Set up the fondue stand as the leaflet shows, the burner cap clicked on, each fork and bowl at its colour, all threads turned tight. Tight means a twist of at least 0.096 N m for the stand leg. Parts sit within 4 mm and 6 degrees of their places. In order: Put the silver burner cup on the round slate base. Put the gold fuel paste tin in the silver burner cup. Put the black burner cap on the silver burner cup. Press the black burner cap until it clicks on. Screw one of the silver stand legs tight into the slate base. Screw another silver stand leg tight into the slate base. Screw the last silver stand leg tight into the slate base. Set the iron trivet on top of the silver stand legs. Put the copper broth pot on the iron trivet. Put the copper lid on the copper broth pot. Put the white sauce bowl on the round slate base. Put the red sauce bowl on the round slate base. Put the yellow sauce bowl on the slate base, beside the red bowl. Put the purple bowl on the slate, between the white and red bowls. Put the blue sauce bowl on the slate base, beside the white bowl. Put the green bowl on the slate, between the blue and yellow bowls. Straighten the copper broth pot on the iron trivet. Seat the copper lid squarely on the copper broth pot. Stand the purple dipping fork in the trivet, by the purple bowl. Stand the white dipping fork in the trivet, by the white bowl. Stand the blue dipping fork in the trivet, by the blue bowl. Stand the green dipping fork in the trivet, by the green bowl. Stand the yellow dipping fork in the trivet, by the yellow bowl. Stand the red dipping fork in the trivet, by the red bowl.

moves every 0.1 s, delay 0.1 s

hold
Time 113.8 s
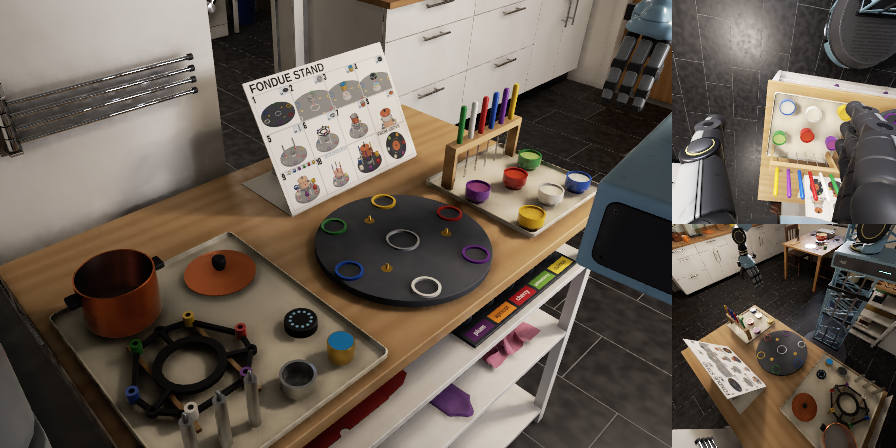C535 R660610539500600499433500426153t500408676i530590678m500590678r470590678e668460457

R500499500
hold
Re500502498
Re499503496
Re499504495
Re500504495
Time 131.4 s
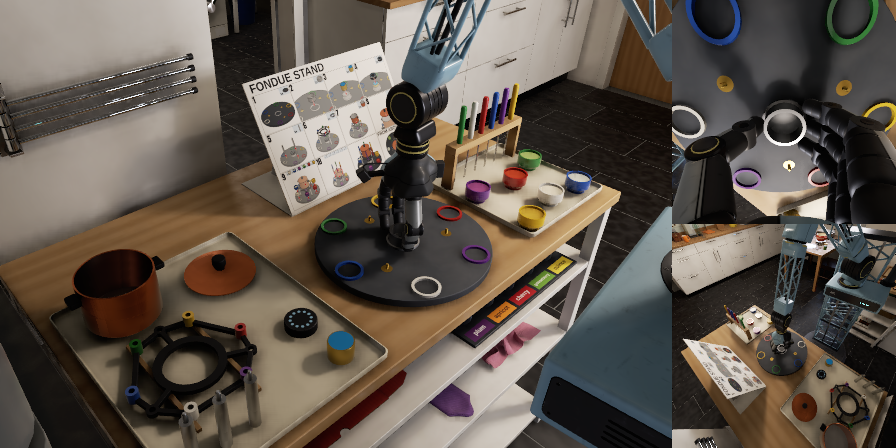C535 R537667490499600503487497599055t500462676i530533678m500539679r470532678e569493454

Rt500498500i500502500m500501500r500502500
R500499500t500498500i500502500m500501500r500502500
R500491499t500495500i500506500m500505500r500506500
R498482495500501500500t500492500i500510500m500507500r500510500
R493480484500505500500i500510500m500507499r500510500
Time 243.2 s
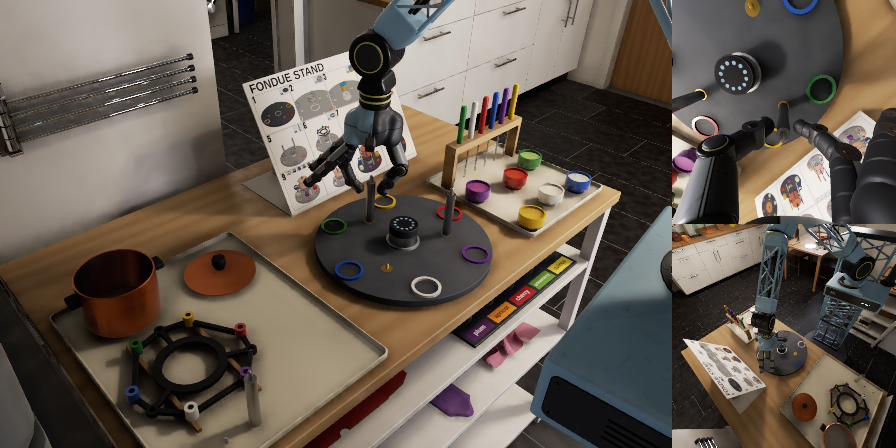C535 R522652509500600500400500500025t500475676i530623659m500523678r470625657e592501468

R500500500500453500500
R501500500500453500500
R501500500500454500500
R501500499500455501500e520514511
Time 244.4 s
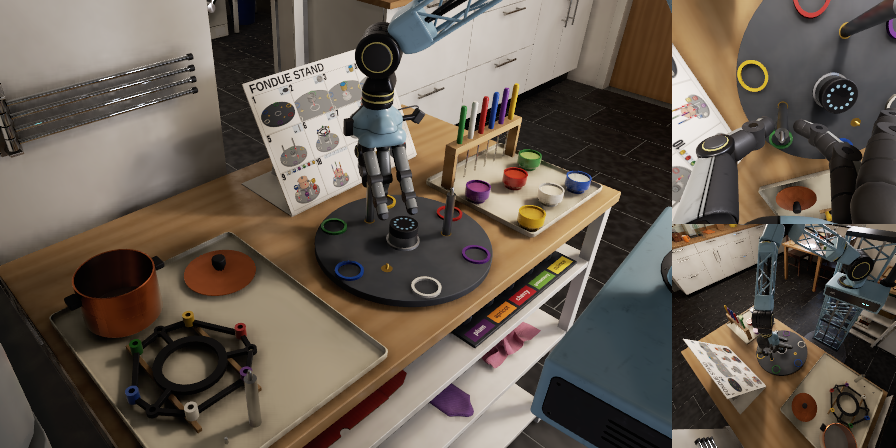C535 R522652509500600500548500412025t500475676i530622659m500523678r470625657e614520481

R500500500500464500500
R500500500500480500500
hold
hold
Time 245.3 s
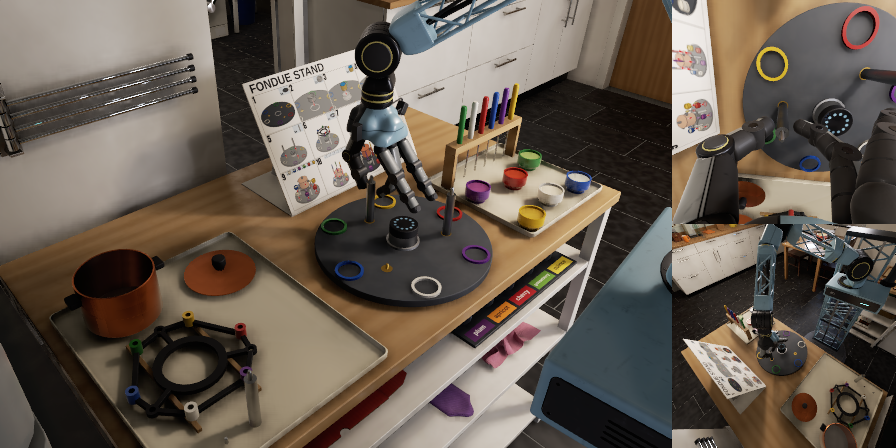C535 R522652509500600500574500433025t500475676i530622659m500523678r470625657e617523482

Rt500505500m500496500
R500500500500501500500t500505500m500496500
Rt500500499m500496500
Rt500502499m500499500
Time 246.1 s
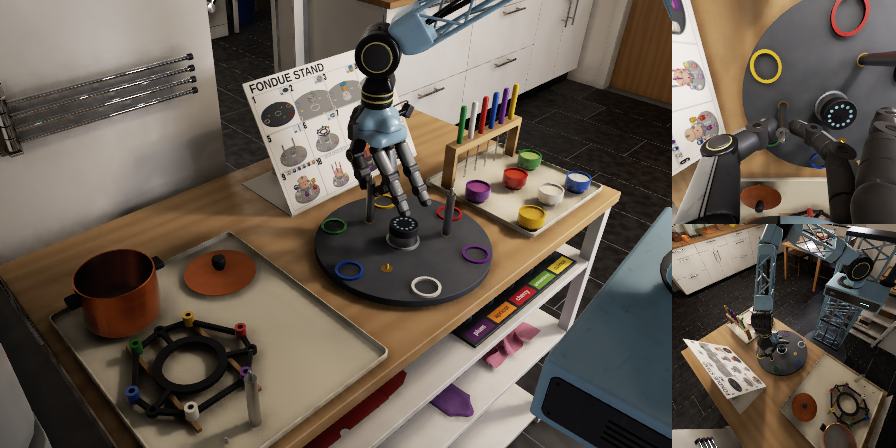C535 R522652509500600500550500414012t500480676i530616664m500515677r470620661e615520481

R500499499500543500500i500495504r500492506e489485493
R500499499500544500500t500522490i500496503m500471485r500492505
R500499499499544500500t500521491m500471486r500492505
R500499499499543500500i500499501r500492505e486486492
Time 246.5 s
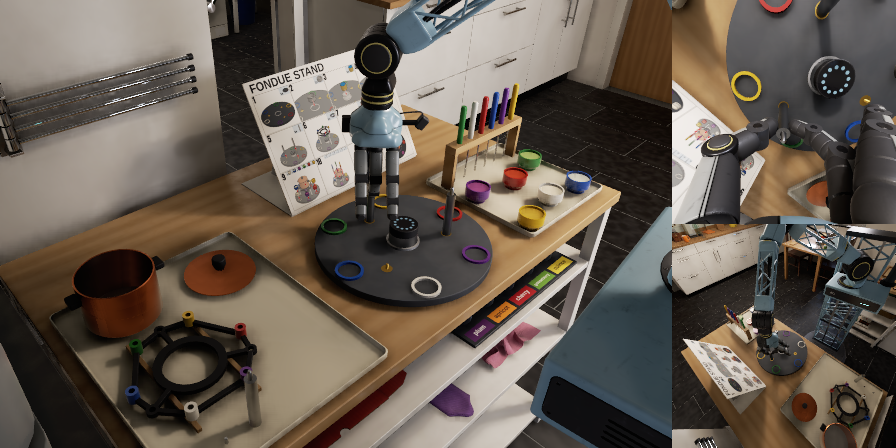C535 R522652509500600500486500401011t500481675i530609669m500515677r470610667e609514478

R500499499500544500500m500472486r500492505
R500499499500545500500r500492505e484486491
R499499499500545500500t500520491m500472486r500492504
R500499500499545500500t500520492m500473487r500492504
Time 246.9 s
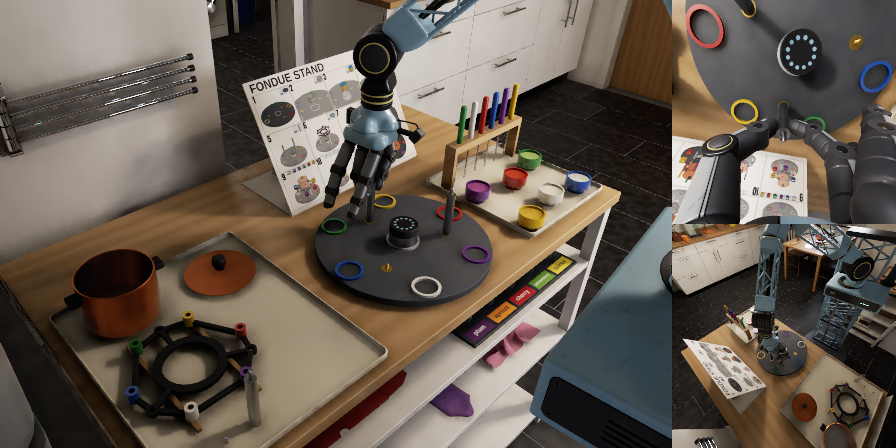C535 R522652509500600500427500432011t500481675i530608670m500515677r470601673e602507474

R500499500499545500500
R499499500500545499500e481488490
R500499500500546499500
R500500500500547500500t500519492i500499500m500474488r500498501
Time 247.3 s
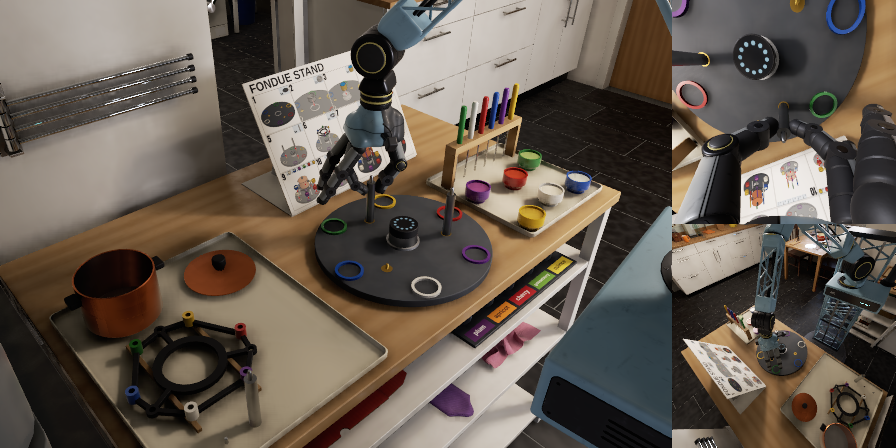C535 R522652509500600500400500495011t500481675i530608670m500516677r470596675e593502469

R500500501500548500500t500518492m500475488
R500499501499549500500t500517493i500498501m500476489
R500500501499549500500i500495503e481492488
R501500501500549500500i500494503
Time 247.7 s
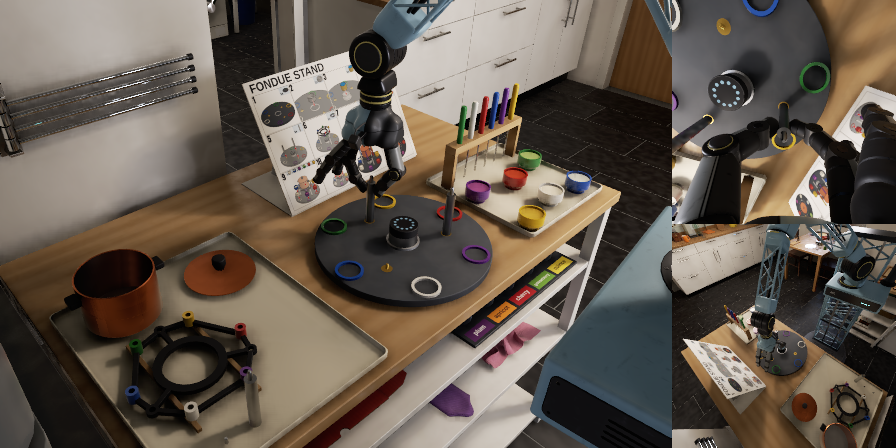C535 R521652509500600500423500564012t500481675i530606671m500516677r470595676e584497464

R501500501500550499500t500516493m500477489
R501500502500550499500e478494487
R502500502500551500500i500496502m500477490
R502500501500551500500i500495502m500477489
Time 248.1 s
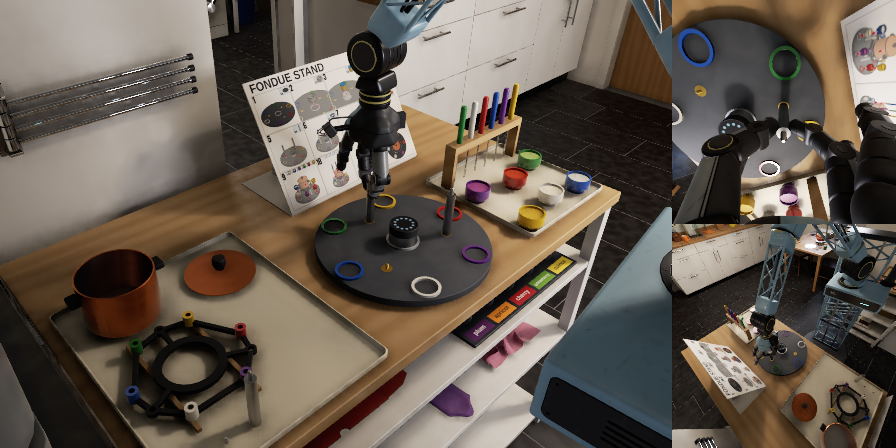C535 R521652509500600500490500599012t500481676i530600674m500516677r470595676e574494458

R502500501500551499500
R503500501500553499500e478496487
R503500501500554500500t500518493i500498501m500476489
R504500501500554500500
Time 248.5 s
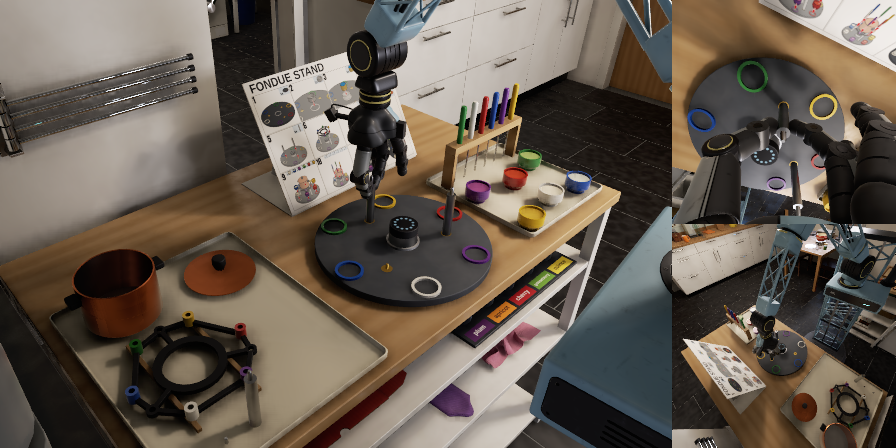C535 R521652509500600500565500576012t500480676i530595676m500515677r470595676e564493452

R504500500500554500500
R503500500500554499500
R504500500500553499500m500478490e477501485
R503500500500553499500e479502485
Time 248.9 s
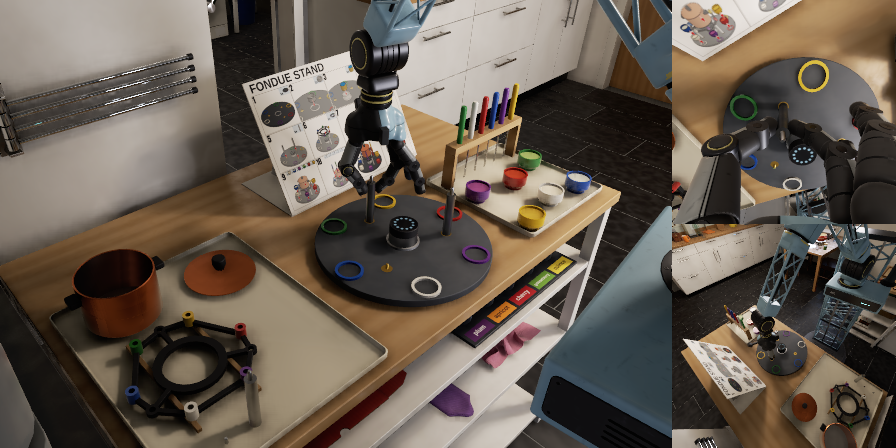C535 R522652509500600500600500504012t500480676i530594677m500515677r470595676e554493445

R504500500500554500500
R503500499500554500500t500517493m500480491
R503500498500552499500
R501500497500541499500t500515493m500482492
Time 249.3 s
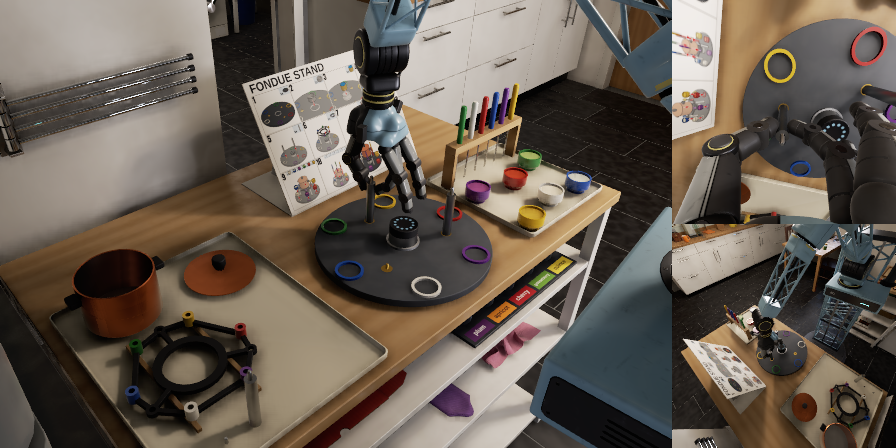C535 R523652510499600500571501430009t500481676i530594677m500514677r470595676e544494439

R500500496500521499500t500514494m500484493
Rt500512495m500485493
R499500497
R498500496m500486494
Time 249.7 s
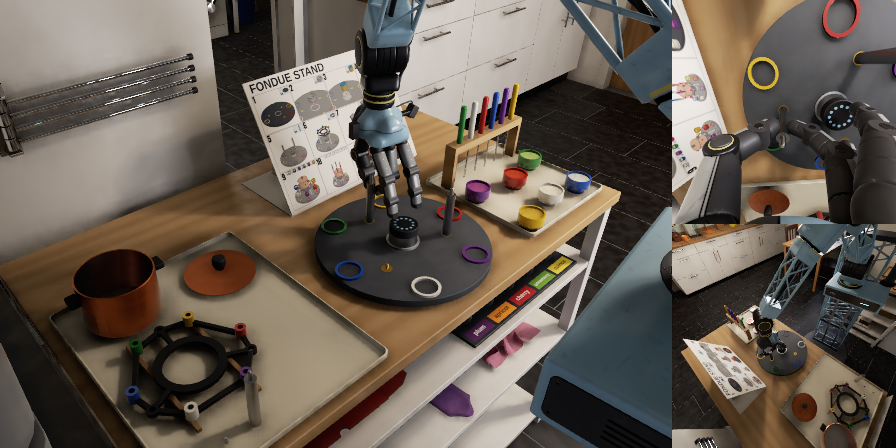C535 R523652510500600501556500417008t500482675i530594677m500513677r470595676e541495437

R498500497t500506498m500492497
Rt500501500m500499500
Rt500499500m500501500
hold
R498501497499489500500t500499499m500500499e508497505
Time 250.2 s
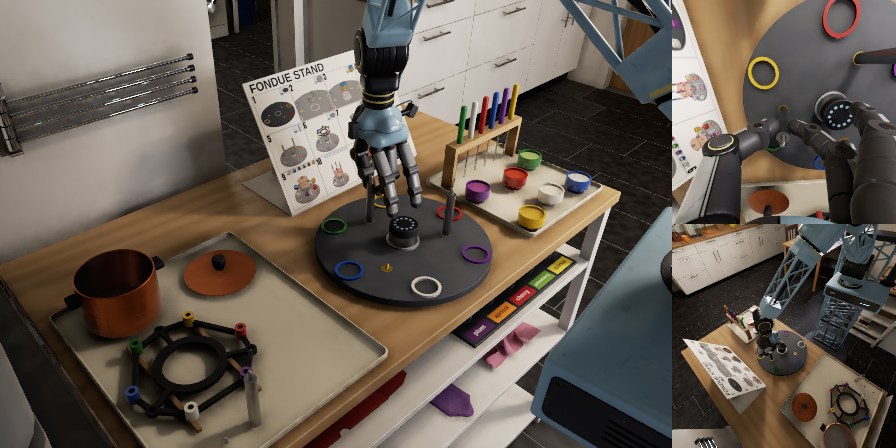C535 R523652510500600501557500418012t500480676i530594677m500515677r470595676e541495436

R499501497499470500500t500499499m500500499
R500501499499457500500t500496499m500503499
R500501499499452500500t500495500i500515492m500507500r500514492
R499500498500451500500t500495500i500520489m500507501r500520489
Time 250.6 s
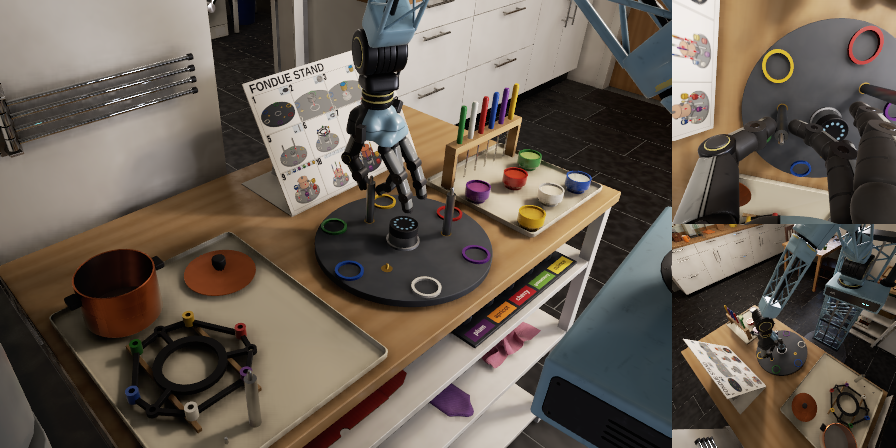C535 R522652509500600500592500460019t500476675i530597676m500518676r470596675e548494441

R500500499500451501500t500496500i500524485r500522487
R500499500500461500500t500498500i500516489r500517488
R500500501500481500500t500501501i500511491m500501501r500511491
Ri500506495m500501501r500507494
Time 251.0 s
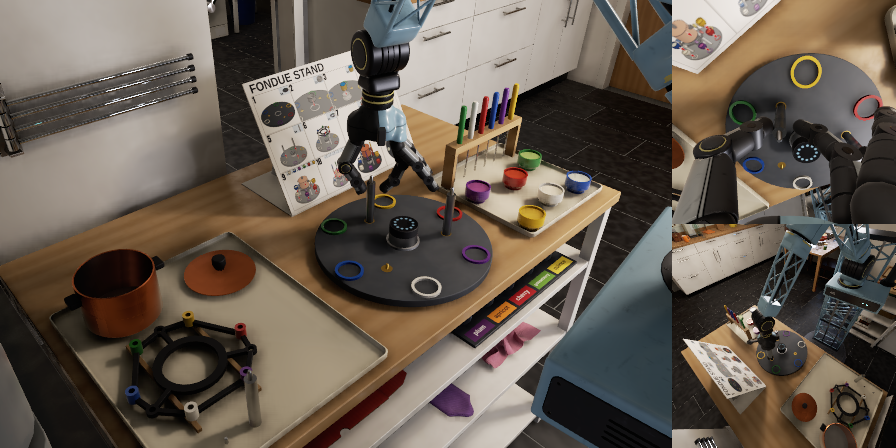C535 R522652509500600501599500514027t500473676i530621660m500523677r470620661e554493445

Rt500501500i500503497
Ri500504496r500502498
Ri500503497
Rt500502500m500498500r500501499
Rt500505500m500495500
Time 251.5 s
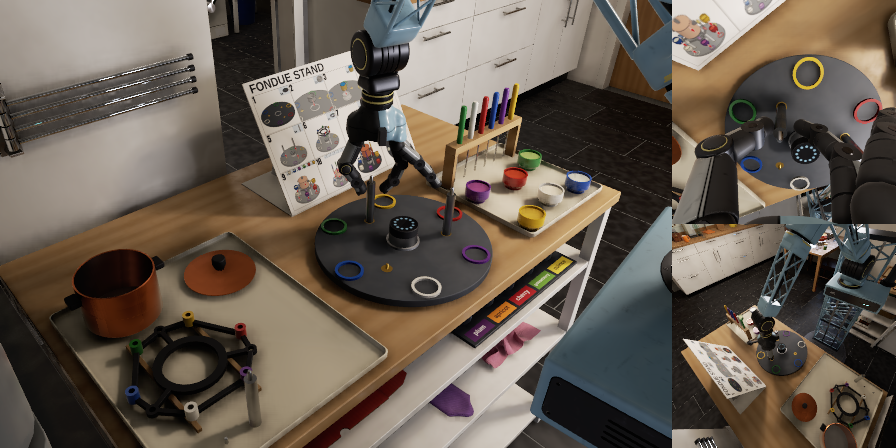C535 R522652509500600500599500514026t500474676i530621660m500523678r470624657e554493445

Rt500509500m500495500
Rt500499500m500495500
Rm500494500
R501500500m500495500
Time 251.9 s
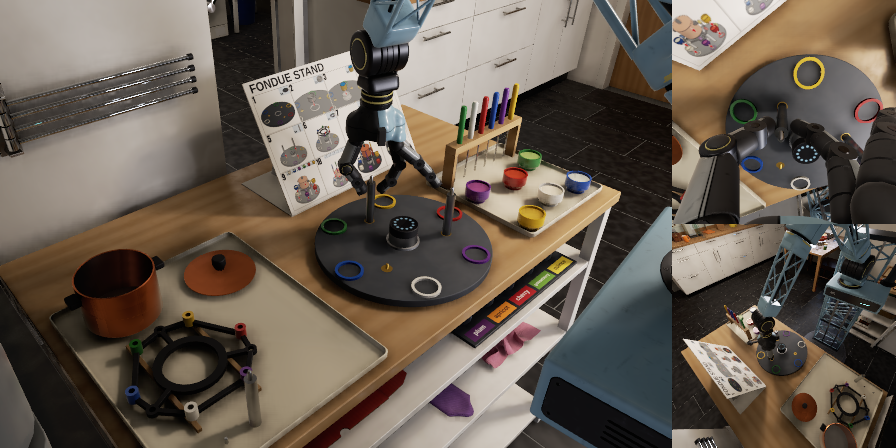C535 R522652509500600500599500514019t500475676i530621660m500517678r470625657e554493445

R500500500500503500500t500509498i500502498m500492497r500498502
R500500500500519500500t500519494i500499501m500480490r500496504e496500498
R501500499500536500500t500528489i500496504m500468481r500493506
R501499499500545500500t500529487i500493506m500464478r500492506
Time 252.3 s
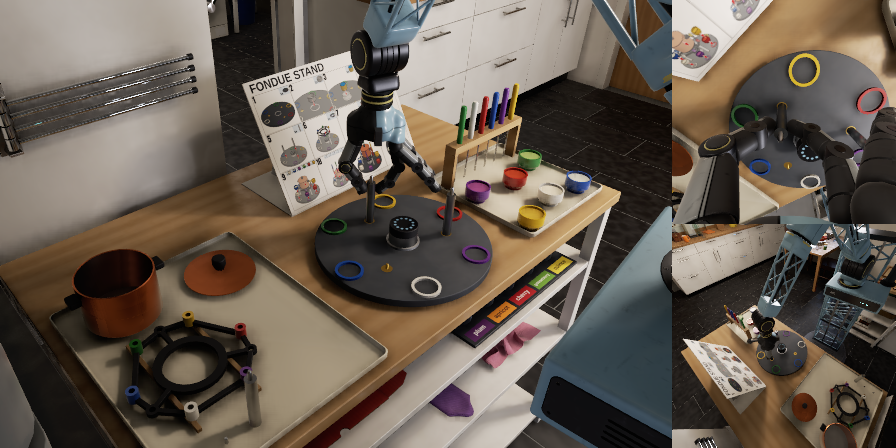C535 R522652509500600500599500486012t500478676i530619662m500513677r470621660e552493444

R502499499500548500500t500529487i500492506m500464478r500492506
R501499499500549500500i500492506r500492506
R501499499500546500500i500493505r500492505
R500499498500530500500t500526488i500494504m500465480r500492505
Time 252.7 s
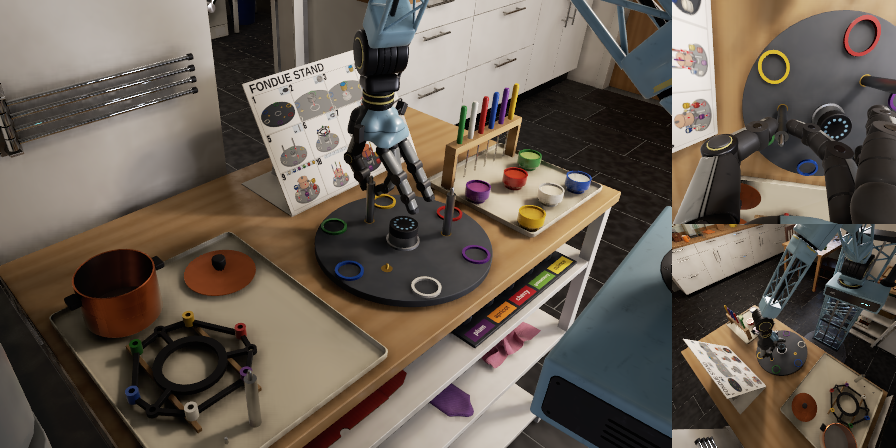C535 R523652510500600500565500424008t500481675i530611669m500512676r470612667e543495438

Rt500523489m500467481r500492505
R498498497500502500500t500521490m500470484r500492505
Rt500520491i500497501m500472485r500492505
Rt500516493i500498501m500477488r500494503
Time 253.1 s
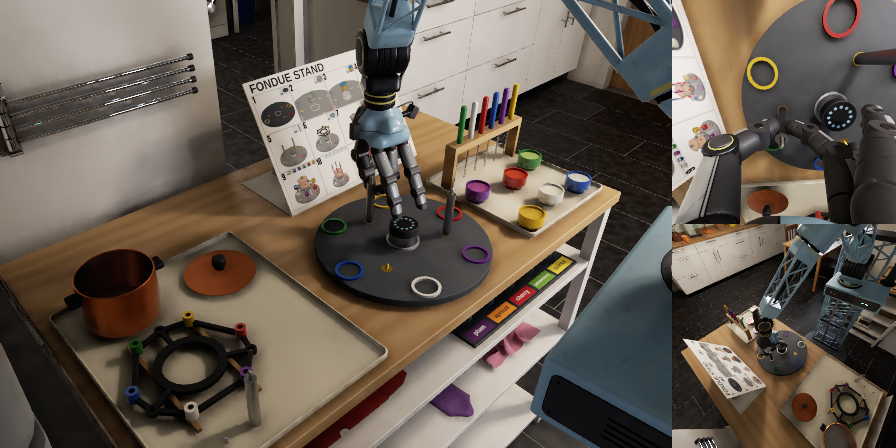C535 R523652510500600500557500418006t500482675i530606671m500511676r470602673e541495437

Rt500506498i500501500m500491496r500501499
Rt500499500m500499500r500505497
R497499497500499500500m500501500
hold
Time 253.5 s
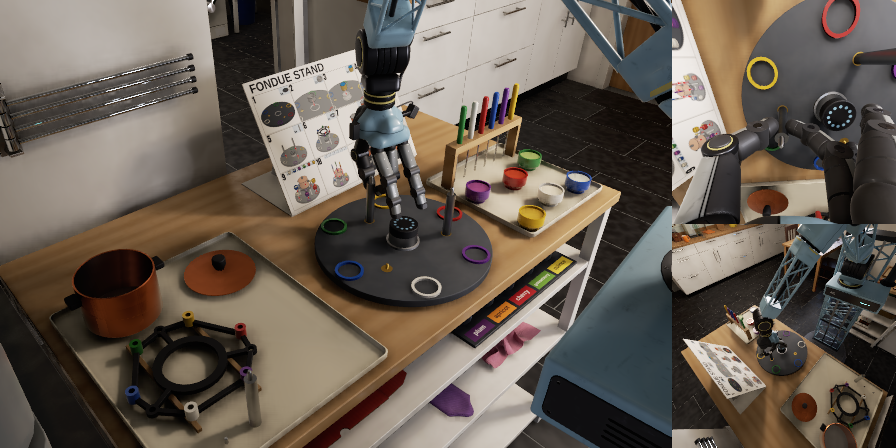C535 R523652509500600500557500418010t500480676i530607671m500512677r470604672e541495437

Rt500500499m500501499
R498499499500498500500t500499499m500501499
R498491499500493500500t500495500i500505496m500508500r500506496
R499482499500487500500t500491500i500507495m500513501r500513492
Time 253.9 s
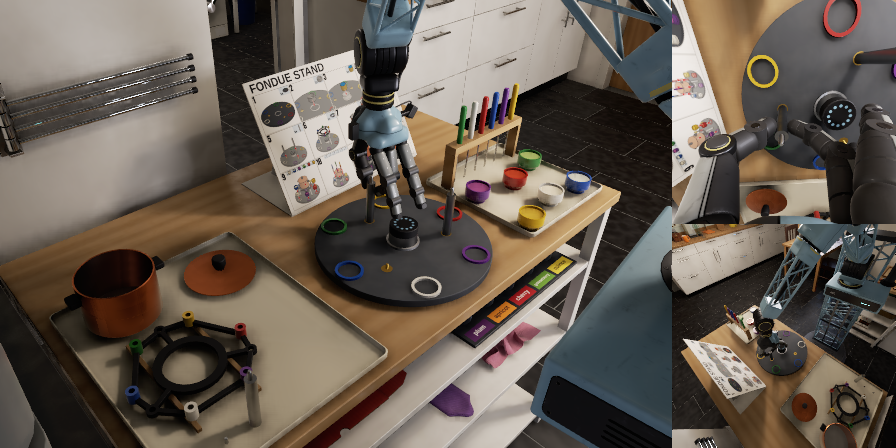C535 R522651509500600500561500421016t500477675i530607671m500516676r470606671e541494436

R500474499500482500500t500490500i500509494m500514501r500515490e518483496
R500471499499479500500t500495500i500511491m500507501r500512491e520481495
R496473490499479500500t500499500i500509493r500508494
R490477478500479500500t500502500i500509492
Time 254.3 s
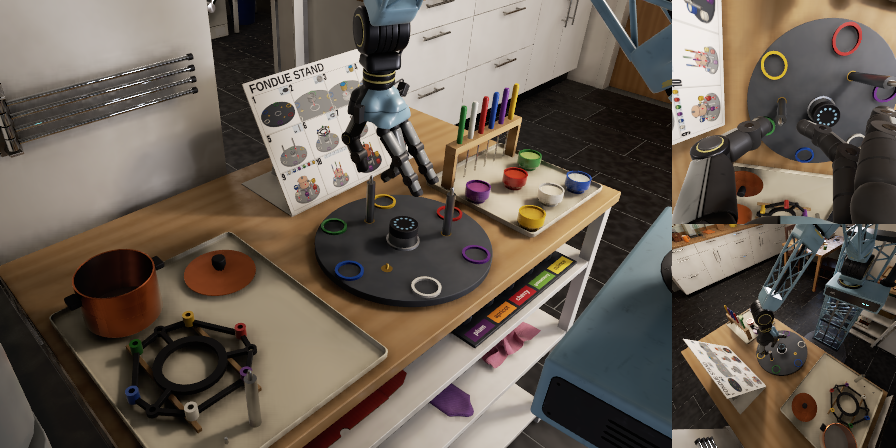C535 R522639507500600500581500442035t500469676i530616664m500528678r470621660e548486433

R485481463500474500500i500509492m500499500r500503497
R482485453499467499500i500505496r500502498
R479488447499462499500i500505496
R477490444500460499500
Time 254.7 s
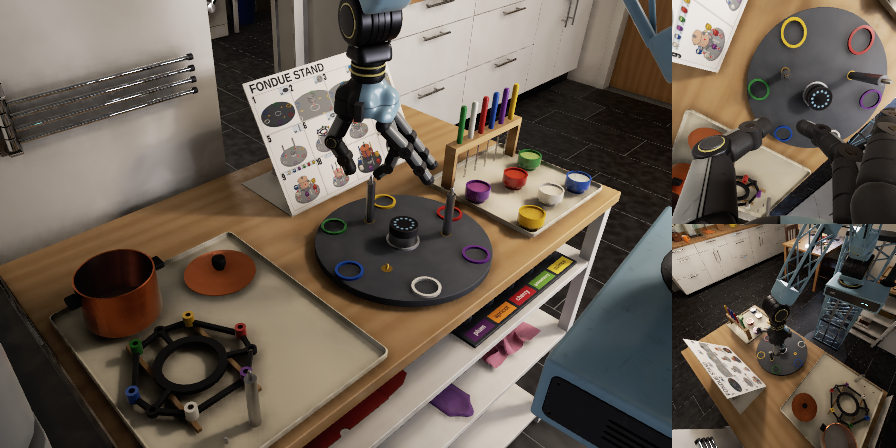C535 R514632488500600500599500486033t500471676i530623658m500527678r470624657e552477422

R477492442500460499500i500501498
R478493442499460499500i500501499e509486481
R478495443499459499500i500502498
R478496443499459500500i500505496
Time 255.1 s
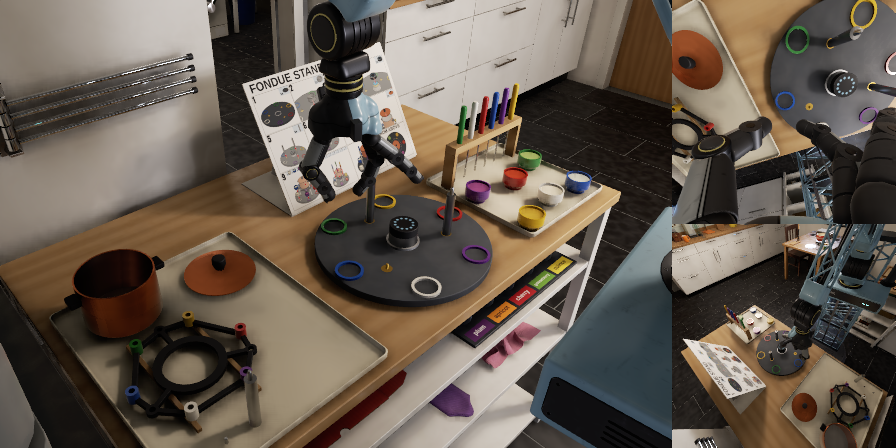C535 R504629463502600501588498547032t500471675i530622660m500527678r470624657e555471412

R477496441499459500500i500504496
R477497442500460500500i500502498
R478499442500460500500
R477499442500459500500
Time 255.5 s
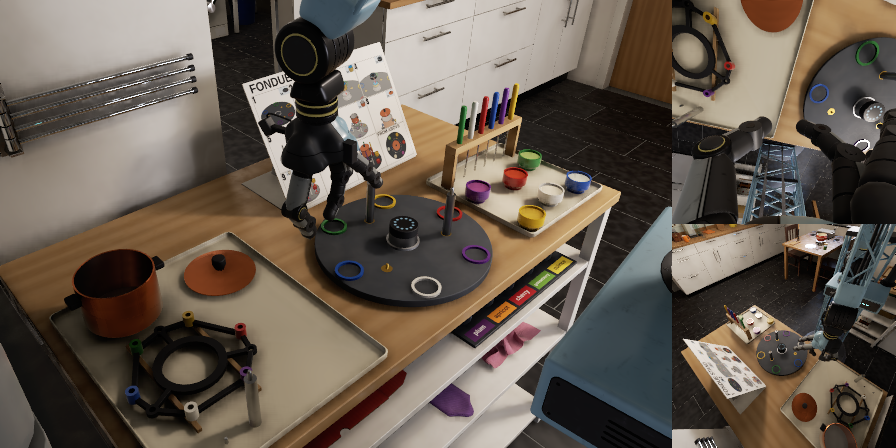C535 R494628438501600503544497590032t500471675i530625657m500527678r470624657e555467404

R477500443500459500500
R478502442500460500500e494501493
R478504442499460500500
R478505443499460500500
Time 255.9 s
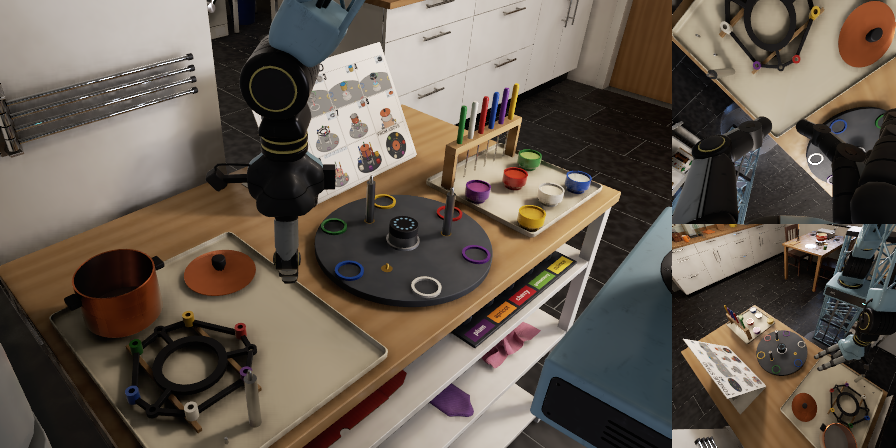C535 R484629413499600504482496598032t500471675i530625657m500527678r470624657e552468400

R479507445500461500500
R480509447500463500500
R484513457499470501500
R489517470499479501500
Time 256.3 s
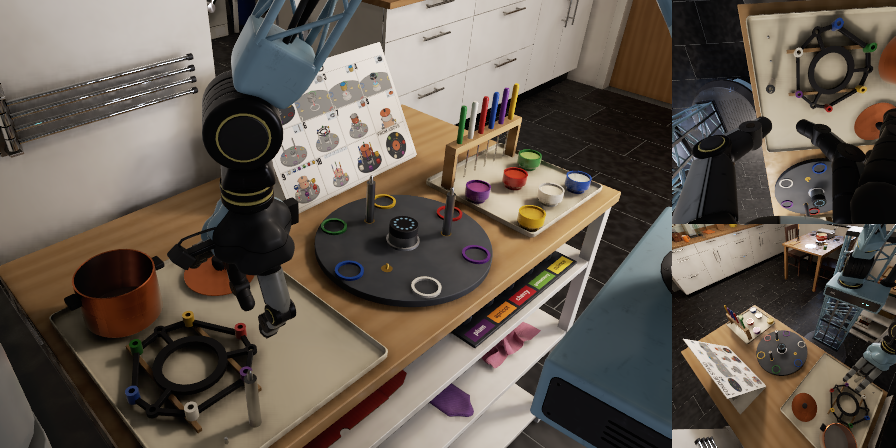C535 R475633390498600503433496574032t500471675i530625657m500527678r470624657e544471396

R495519485499489500500
R498518495
R500514500500500501500
R501508501
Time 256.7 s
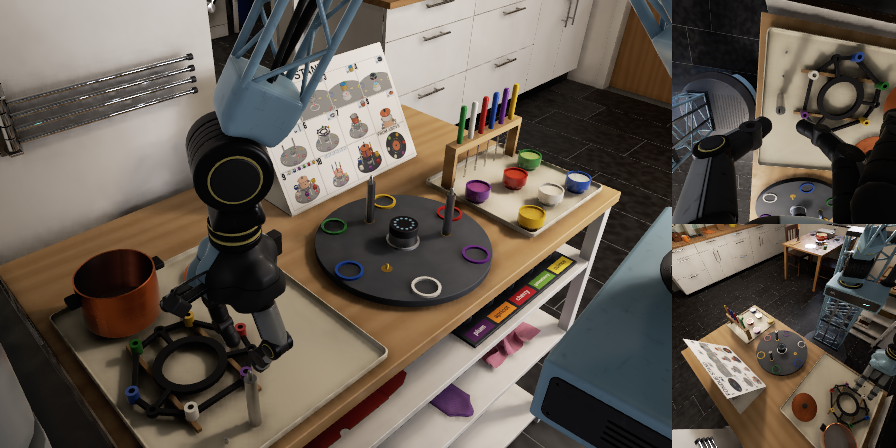C535 R473641387498600503426496567032t500471675i530625657m500527678r470624657e538476396

R500503500
hold
hold
hold
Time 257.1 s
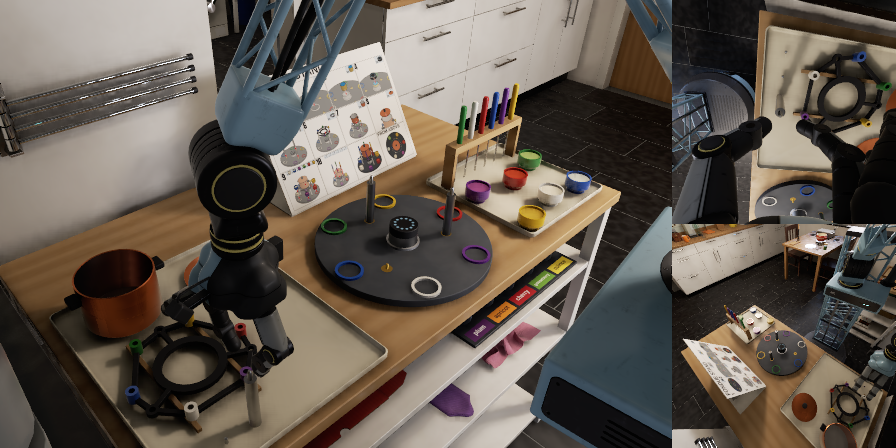C535 R473642386497600503426496567032t500471675i530625657m500527678r470624657e537476396

hold
R501508498
R502516496
R501521497
R500522499
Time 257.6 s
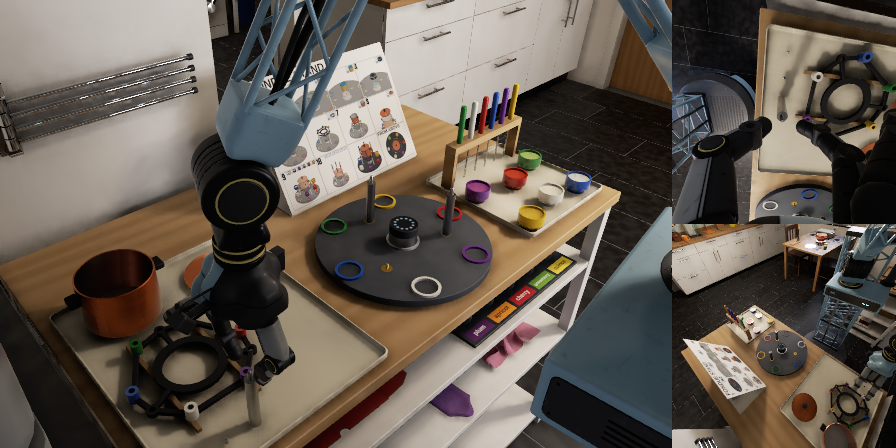C535 R473647385497600503426496567032t500471675i530625657m500527678r470624657e533479395

R500521500e485513502
R501518500e488511502
R501512500e492507499
R501506499e495504498
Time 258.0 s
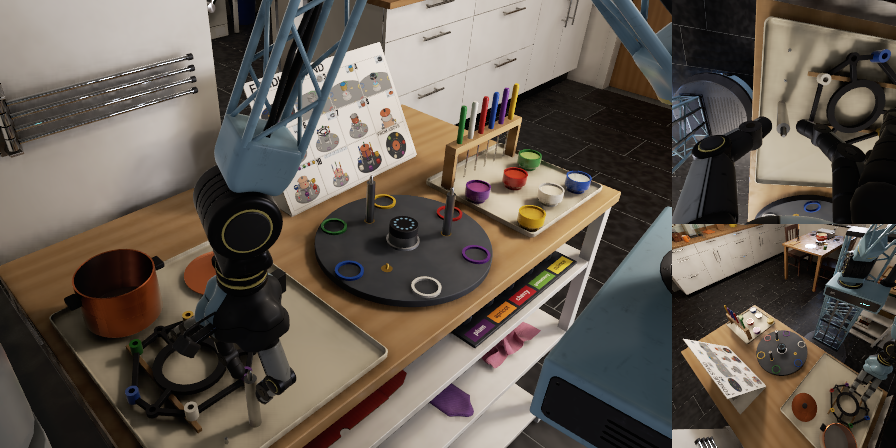C535 R474655385497600503426496567032t500471675i530625657m500527678r470624657e527484395

R500502500e498501499
hold
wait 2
Rt500503500m500497500
Rt500506500m500494500
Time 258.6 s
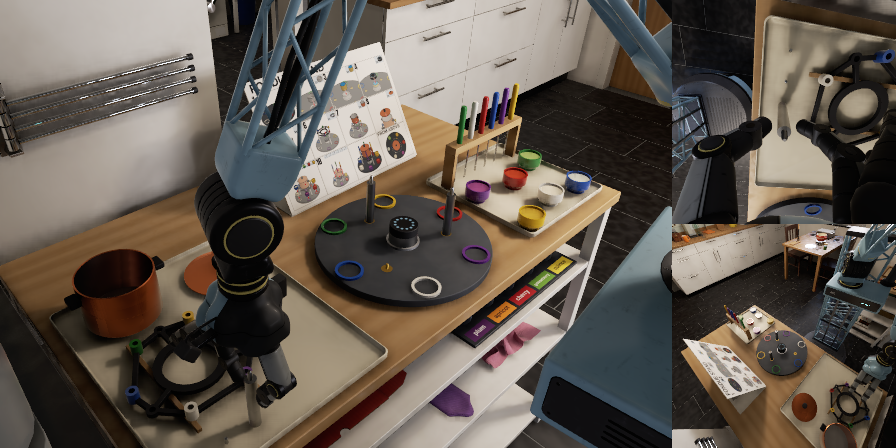C535 R473656385497600503426496567032t500471675i530625657m500527678r470624657e527484395

Rt500509500m500491500
R500500500500499500500t500501500m500499500
Rt500507498i500497503m500489497r500497503
Rt500501500i500499500m500499500r500501500
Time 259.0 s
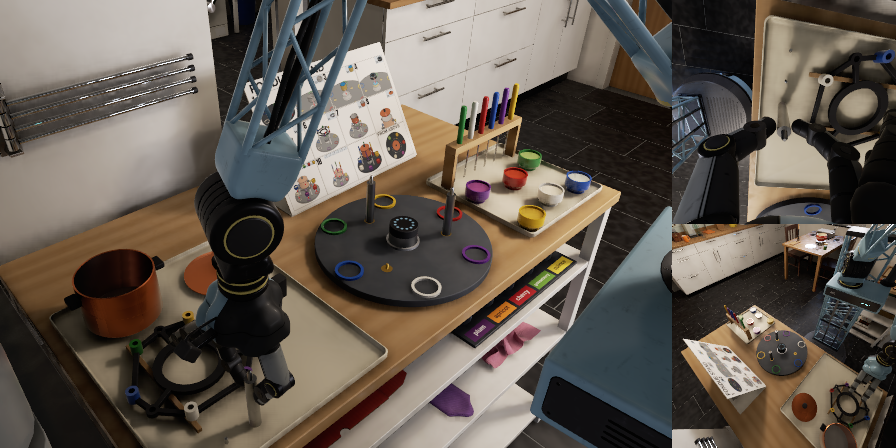C535 R473656385497600503425496567020t500477675i530625657m500521678r470624657e527484395

Rt500504501m500497501
Rt500503500m500495499r500500499
R500499500500499500500t500513495i500499500m500479491r500496503
R500498500t500522489i500498502m500465481r500494505
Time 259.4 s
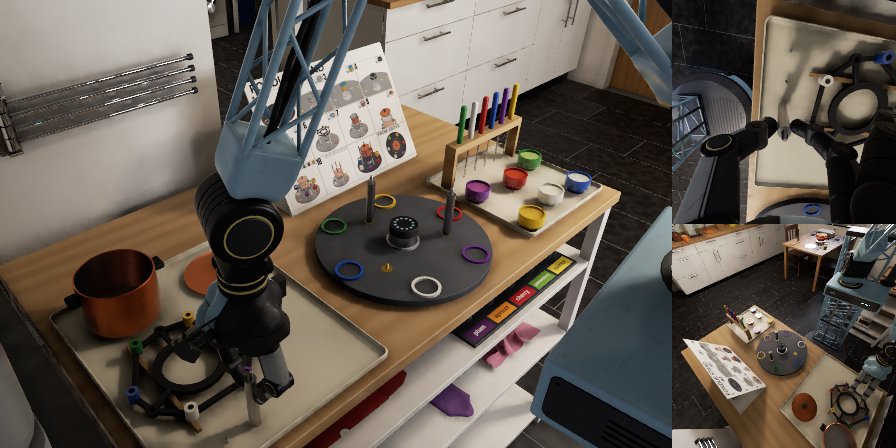C535 R473656385497600503425496566015t500480676i530619662m500517678r470622659e527484395

R501492501500501500500t500522489i500495504r500493506
R501484502500500500500t500523490i500495504m500467483r500494504
R505478507500493500500t500522490i500494504r500495504
R510477514500484500500i500495504r500496503
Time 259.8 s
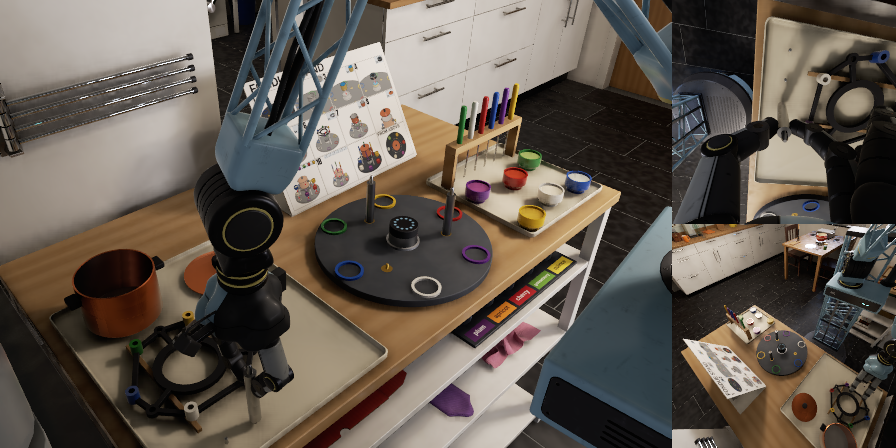C535 R474651386497600503424496565011t500481675i530613666m500516677r470612667e532481397

R514480522500476500500r500493504
R517485526499472500500i500495503r500496502
R517488527499471500500
R518490528500470500500t500521491i500497502m500468484r500496502
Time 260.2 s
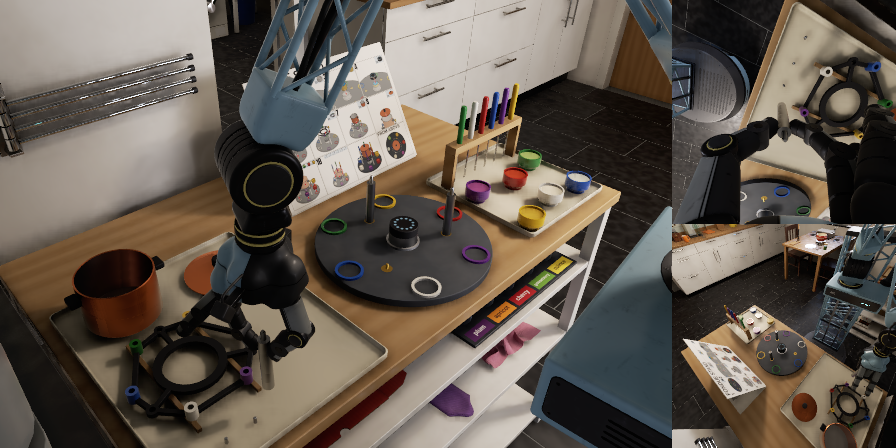C535 R480644396496600501406496533011t500482675i530607671m500516677r470606671e544476410

R517491527500470500500i500497502r500493504
R518493527500470500500
R517493528500470500500i500499501r500495503
R517494528500470500500
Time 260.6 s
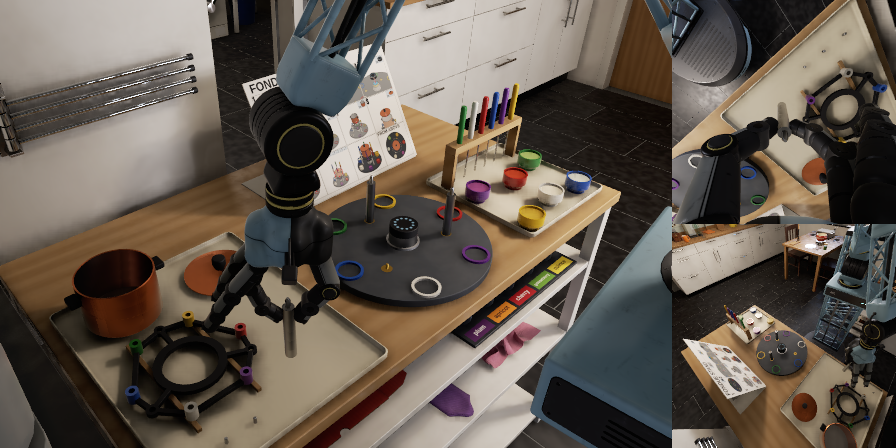C535 R488640407496600500401496487011t500482675i530604673m500516677r470600674e556475423

R518495528500470500500
R518495528500469500500t500520491i500503498m500469484
R518495528501468500500e531508532
R519496529501468500500e532509532
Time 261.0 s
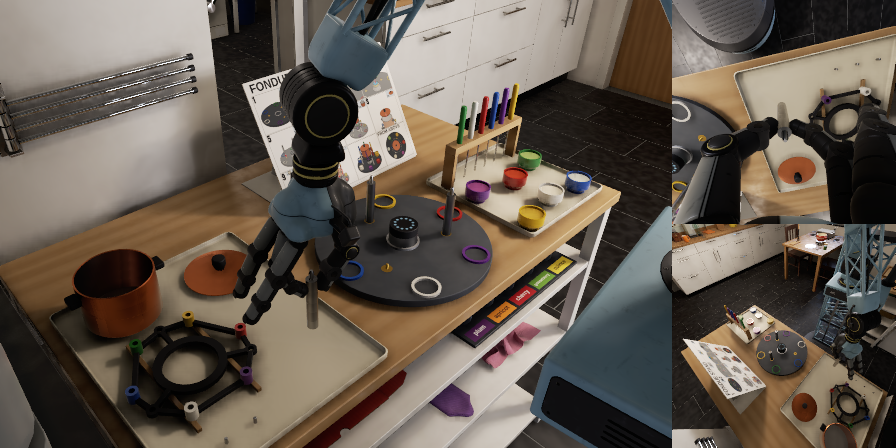C535 R496638419496600498418496443011t500482675i530606672m500516677r470598675e569478437

R519496531500467500500e533510530
R519497531500466500500e534512529
R520497532501465500500e535513528
R521498532501465500500
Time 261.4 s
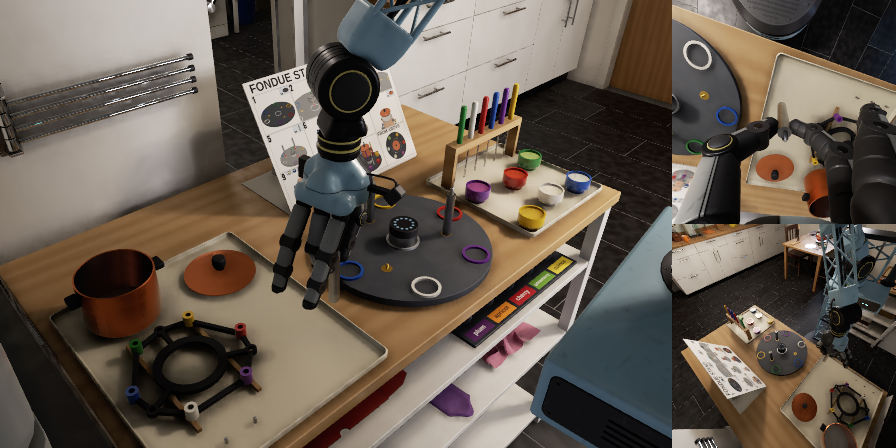C535 R505636433498600496456496410011t500482675i530606672m500516677r470598675e585483450

R521498532500465500500
R521500532500464500500
R520501532501464500500
R520501532501464500500
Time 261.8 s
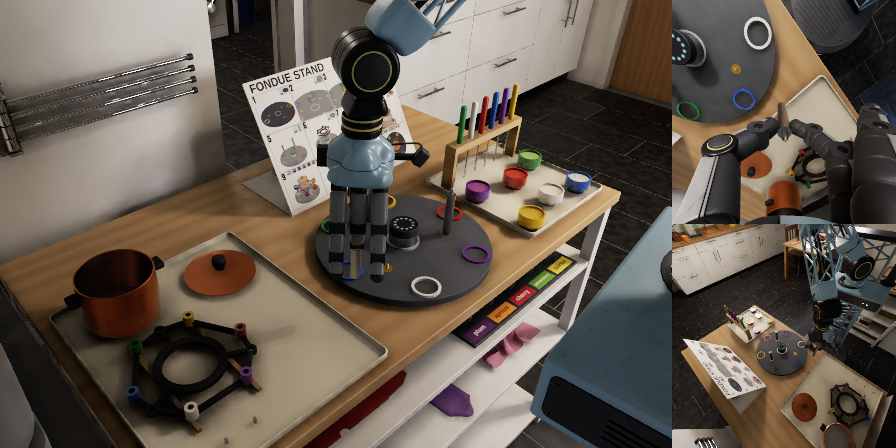C535 R514636447500600496510496401011t500482675i530606672m500516677r470598675e600490460

R520502532501464500500e533521520
R521504533501464500500
R521507532501465500500
R518511528501468500500
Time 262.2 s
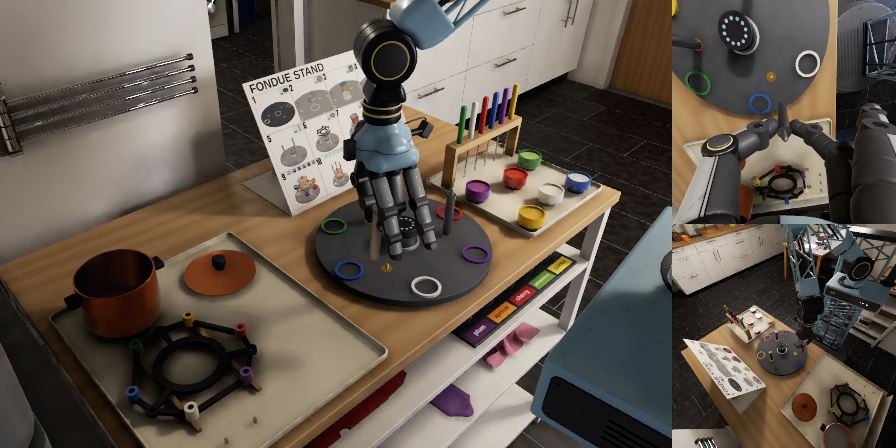C535 R524637461502600497560496420011t500482675i530606672m500516677r470598675e615499468

R514515522501475500500
R508517512500486500500e507517511
R502515503500495500500e500513508
R500510500
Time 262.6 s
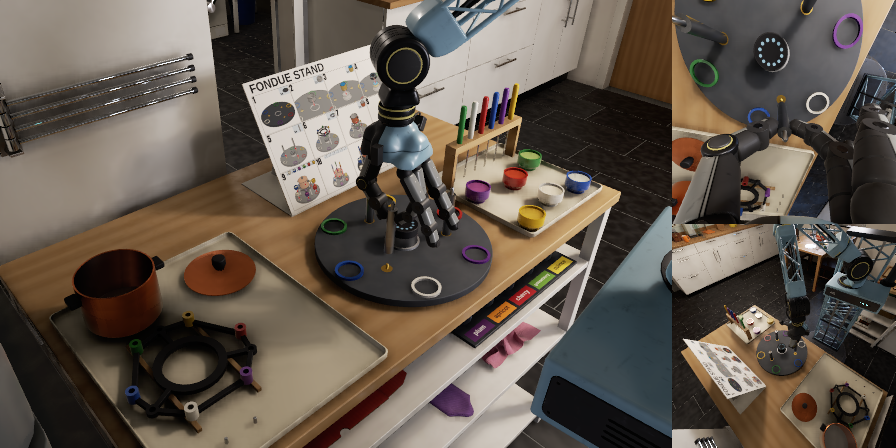C535 R529644469503600497582496443011t500482675i530606672m500516677r470598675e619507473

R500505499
hold
hold
hold
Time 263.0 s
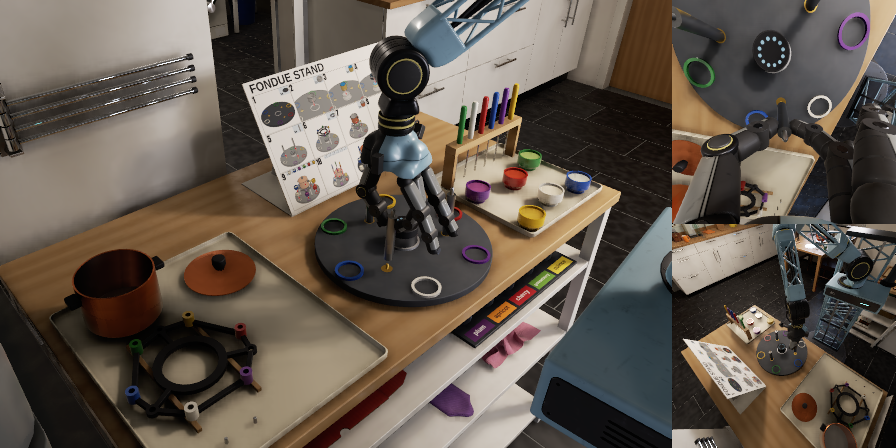C535 R529646469503600498582496443011t500482675i530606672m500516677r470598675e618507474

hold
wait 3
R500505500
R499510500
R499511500
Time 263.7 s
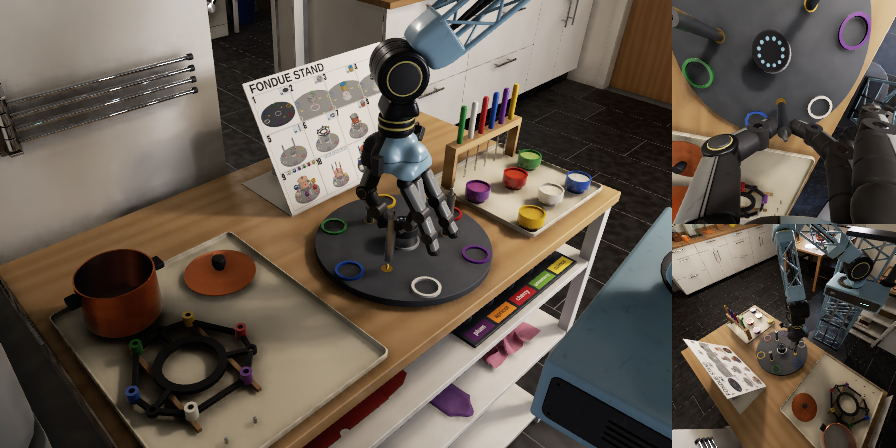C535 R529649469503600498582496443011t500482675i530606672m500516677r470598675e617509474

R500509500
R500507500
R500505500
hold
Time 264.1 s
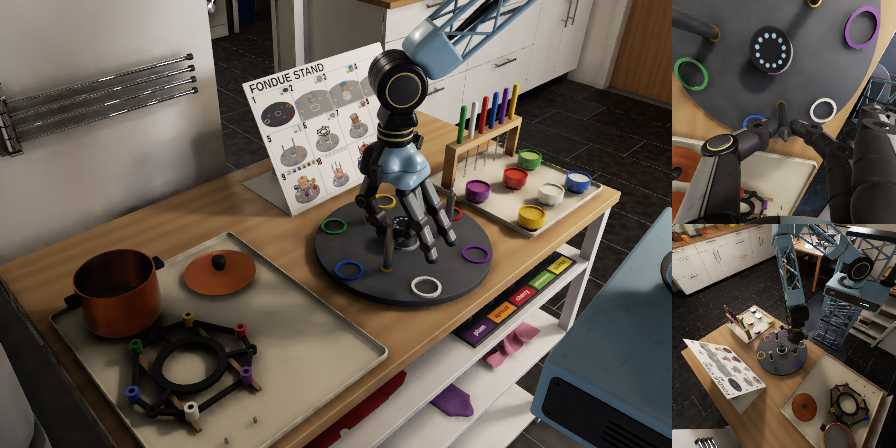C535 R528652469503600498582496443011t500481675i530606672m500515677r470598675e616510476

Rm500470485r500500499
hold
hold
R502501500500518500500t500520491r500497501e497497498
